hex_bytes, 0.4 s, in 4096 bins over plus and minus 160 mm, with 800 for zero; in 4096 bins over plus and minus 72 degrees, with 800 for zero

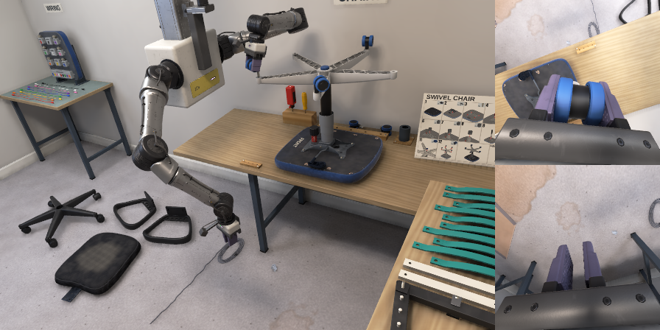R -207 1009 1105, -1 100 0, -62 -1 78, 18. L -45 485 1591, -27 96 -13, -44 0 90, 46. Base. Camera 1640, -7 52 85, 99 14 0

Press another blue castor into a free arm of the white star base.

800800800800800800CFA7FA7FF8198008008009F0800800800
